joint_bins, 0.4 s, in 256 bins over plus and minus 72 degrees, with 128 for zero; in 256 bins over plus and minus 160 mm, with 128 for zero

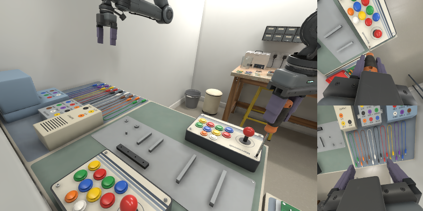R joints -31 -6 8 136 9 -95 -19, 275 -290 325, 17 0 -99, 0 -100 0, 94. L joints 13 70 -49 94 -58 -20 -31, 302 461 205, -5 -3 -100, -76 64 2, 32. Torso joints 755. Base. Camera 753 401 400, -71 -52 -48, -60 80 4

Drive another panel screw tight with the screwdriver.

128 128 128 128 128 128 128 255 136 129 117 129 129 125 44 63 128 128 128 128
